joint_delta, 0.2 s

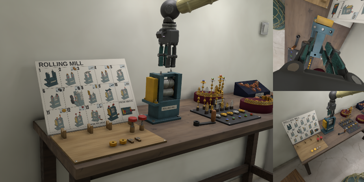R joints 155 37 8 93 140 67 132, 735 -483 254, 0 0 -100, 84 -55 0, 37. Torso joints 541. Base. Camera 369 740 400, 37 -90 -22, -92 -39 4

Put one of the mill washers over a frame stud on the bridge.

R512496510488507527485502 B500500500
